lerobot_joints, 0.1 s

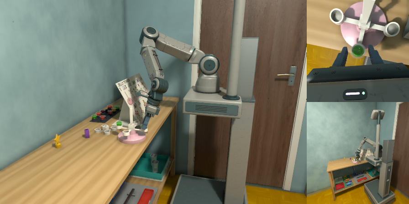R joints -9 63 56 128 -110 57 -56, 345 340 83, 34 11 -93, 30 -95 -1, 52. Torso joints 600. Base. Camera -35 1408 525, 28 -92 -27, -96 -29 0
{"j1.pos": -8.8, "j2.pos": 63.0, "j3.pos": 56.3, "j4.pos": 128.5, "j5.pos": -109.8, "j6.pos": 57.4, "j7.pos": -55.6, "grip.pos": 47, "t1.pos": 599.8, "forward.pos": 0.0, "left.pos": 0.0, "turn_left.pos": 0.0}

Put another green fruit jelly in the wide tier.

{"j1.pos": -8.2, "j2.pos": 60.9, "j3.pos": 57.7, "j4.pos": 129.0, "j5.pos": -107.5, "j6.pos": 57.0, "j7.pos": -56.7, "grip.pos": 47, "t1.pos": 600.0, "forward.pos": 0.0, "left.pos": 0.0, "turn_left.pos": 0.0}
